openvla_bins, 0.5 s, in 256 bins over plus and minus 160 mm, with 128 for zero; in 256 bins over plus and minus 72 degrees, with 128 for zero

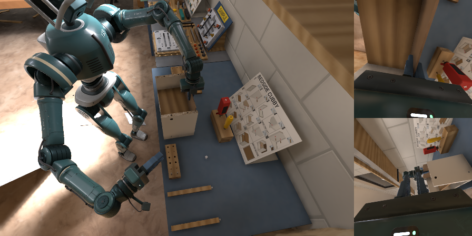R -62 138 575, 70 -59 40, -1 55 84, 18. L 71 -108 863, -1 54 84, 99 -14 10, 3. Base. Camera 1712, 1 -53 -85

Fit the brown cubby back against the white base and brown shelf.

128 128 128 128 128 128 41 128 138 144 128 128 128 0 128 128 128
